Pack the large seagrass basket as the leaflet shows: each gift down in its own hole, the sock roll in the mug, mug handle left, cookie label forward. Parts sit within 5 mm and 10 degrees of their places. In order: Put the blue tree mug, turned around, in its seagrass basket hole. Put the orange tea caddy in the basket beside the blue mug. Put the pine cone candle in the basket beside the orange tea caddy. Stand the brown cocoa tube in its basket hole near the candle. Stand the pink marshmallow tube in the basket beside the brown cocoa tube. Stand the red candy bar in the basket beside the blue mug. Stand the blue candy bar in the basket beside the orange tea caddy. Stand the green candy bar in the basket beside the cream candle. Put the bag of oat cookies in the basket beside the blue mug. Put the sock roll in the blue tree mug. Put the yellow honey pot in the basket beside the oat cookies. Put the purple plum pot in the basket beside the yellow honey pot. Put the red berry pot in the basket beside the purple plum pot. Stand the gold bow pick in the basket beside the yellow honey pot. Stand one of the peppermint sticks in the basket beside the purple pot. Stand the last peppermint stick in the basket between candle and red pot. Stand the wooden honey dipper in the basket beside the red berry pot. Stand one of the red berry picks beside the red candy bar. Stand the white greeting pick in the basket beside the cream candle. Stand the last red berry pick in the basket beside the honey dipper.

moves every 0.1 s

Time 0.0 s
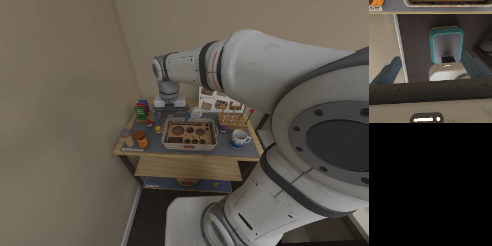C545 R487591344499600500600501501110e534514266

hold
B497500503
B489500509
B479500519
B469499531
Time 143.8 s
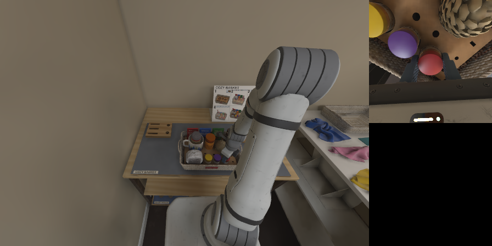C545 R562666342500600500573500568041e549524305

hold
hold
R500500499500500501510
hold
R500500500500500500500
hold
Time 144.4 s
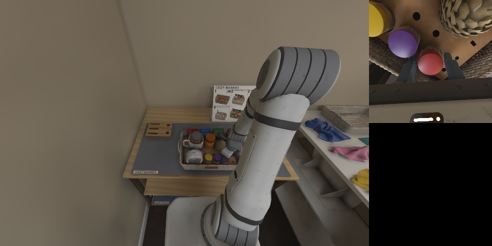C545 R562666342500600500573500568051e549524305

hold
hold
hold
hold
R500493500
R500486500
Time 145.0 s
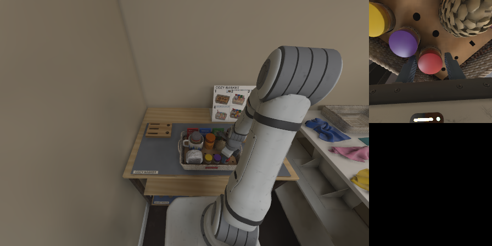C545 R562664342500600500573500568051e549523304

R500480500
R502478501500500500484
R508479506500498500500
R516481513500495500500
R526483524500491500500
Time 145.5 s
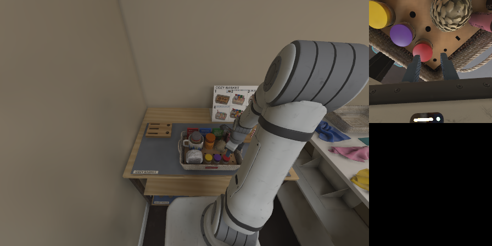C545 R567653346500600501570500572035e547520296

R534484533500488500500
R536486538499486500500
R536487540499486500500
R535488542500486499500
R533489543501486499500
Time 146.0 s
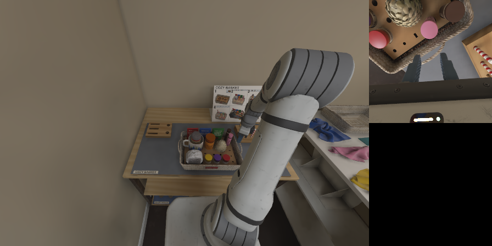C545 R586646366500600500550500587035e555524304

R531490545501485500500
R530490546500485500500
R528490547500486500500
R526490548500486499500
R524491549501486499500
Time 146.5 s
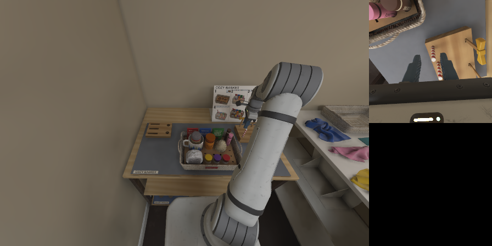C545 R600641388500600499527501596035e563535318

R522493550501486500500
R519496548500487500500
R516500543500488500500
R510504530501492500500
R504506517501496500500
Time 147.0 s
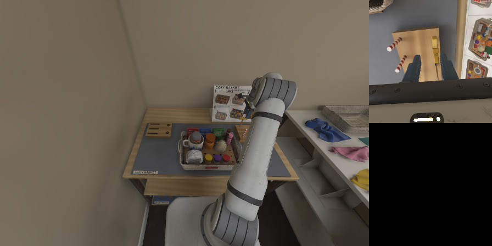C545 R609640411499600500505501600035e570551333

R501504506
hold
hold
hold
R498505500
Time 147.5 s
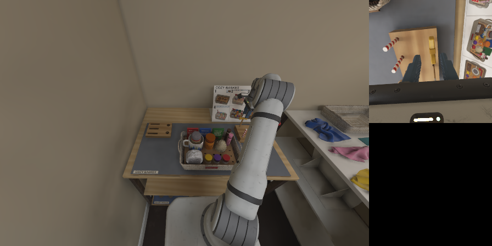C545 R610641412499600500504500600035e571552334

R497511501
R497518501
R498521501
R498519500
R499514500
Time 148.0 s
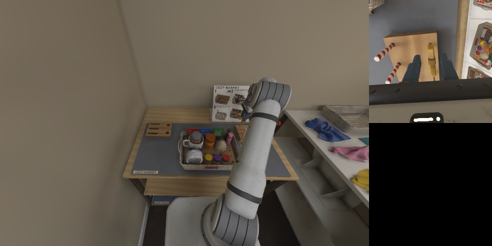C545 R608650413499600500504500600035e571555336

R500507499
hold
R500500500
R500500500500499499465
R500500500
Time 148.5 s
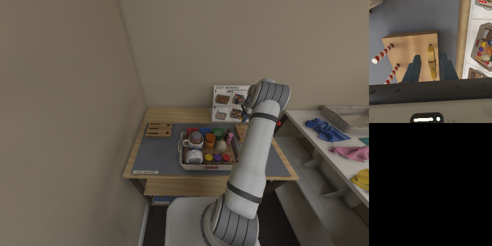C545 R608651413500600500504500600035e571556337

hold
hold
hold
hold
hold
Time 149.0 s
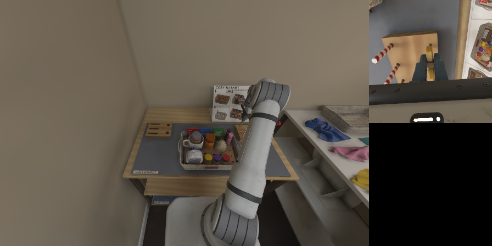C545 R608651413500600500504500600012e571556337

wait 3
R500493500
R500486500
R500477500
R500472500
R500471500
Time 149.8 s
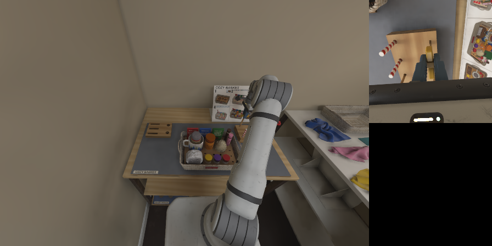C545 R608643413500600500503500600012e570553335

R500474498
R499477494
R497478488
R493474477
R489468468
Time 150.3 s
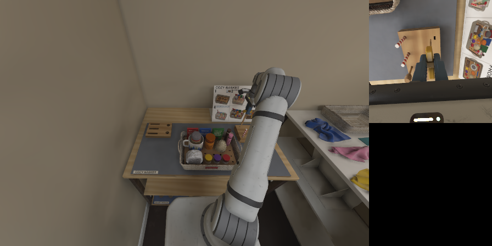C545 R607631409500600500503500600012e567545328

R485466461
R481468459
R477472459
R473475459
R470479459
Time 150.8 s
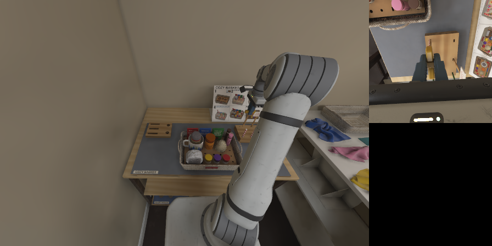C545 R596614387501600500504499600012e557527308

R466482460
R462487461
R459493463
R457499467
R454504470
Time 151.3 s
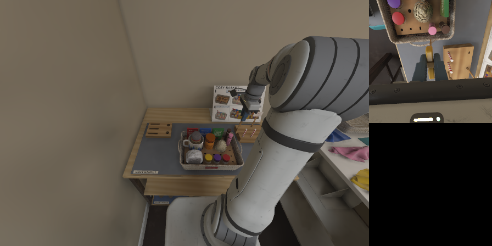C545 R578609369501600500504500600012e544517287

R452509474500500501500
R452514478
R452519482
R453524485
R454528489
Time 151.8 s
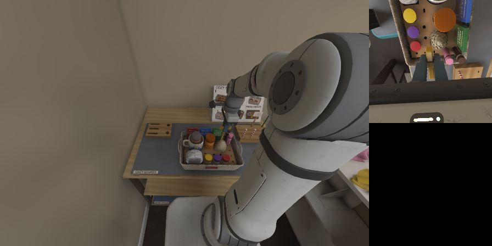C545 R550618357501600500504500600012e537515277

R457532492
R464534496
R473533498
R485526500
R494518500
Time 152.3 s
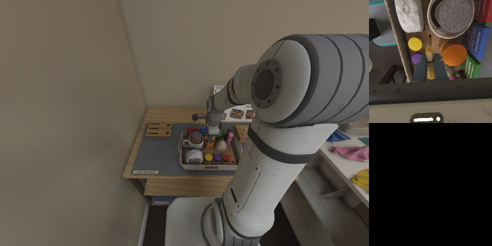C545 R534633354500600500504500600012e535516284

R499510500
hold
hold
R500499500
R500500500
R499503499
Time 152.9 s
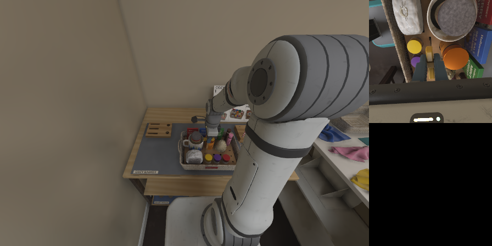C545 R534636355500600500504500600012e535516286

R498506499
R499507499
R500507499
R500507499
R500506500
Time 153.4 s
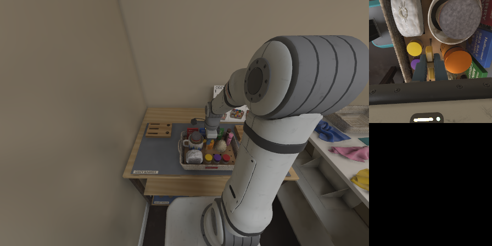C545 R533640354500600500504500600012e535517288

R500504500
hold
hold
hold
R500504500
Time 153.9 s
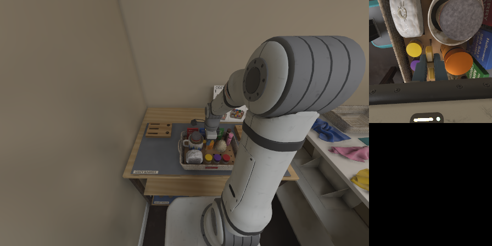C545 R533641354500600500504500600012e535517289

R500508500
R500513500
R500515500
R500513500
R500510500
